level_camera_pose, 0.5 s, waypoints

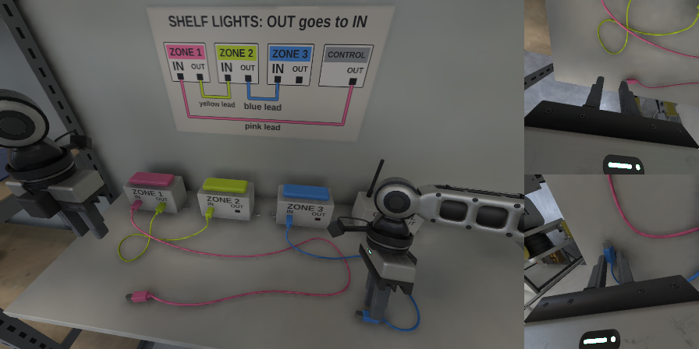R 204 426 175, -8 90 -42, 16 43 89, 19. L -310 307 253, 0 100 0, 99 0 -14, 28. Base. Head -3 36. Camera 451, 0 59 81, 100 0 0
R551606294492590458516543589019 L423577313500600500599500486028 B500500500 E500500

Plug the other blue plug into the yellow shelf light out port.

R551608291492591458516542589019
